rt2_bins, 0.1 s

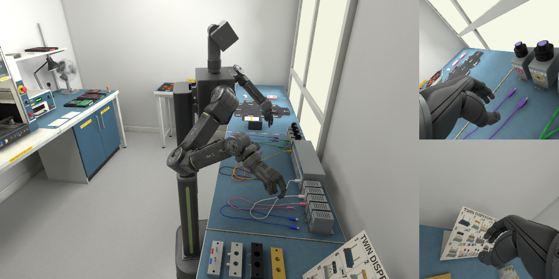R 182 -600 1161, 25 -17 -95, 60 -75 29, 25, tips 12 20 105, 20 58 105, 5 58 105, -8 33 55, -18 32 50. L 497 400 937, 7 -4 -100, -49 -87 0, 25, tips 13 -21 105, 20 -59 106, 5 -59 105, -8 -33 55, -18 -32 50. Base. Camera -83 -1223 1698, 8 88 -46, 100 -9 -1

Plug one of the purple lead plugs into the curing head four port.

0 128 128 128 128 128 128 176 128 128 128 128 128 128 128 128 128 128 128 128 128 128 128 132 129 121 128 128 134 176 128 128 128 128 128 128 128 128 128 128 128 128 128 128 128 128 128 128
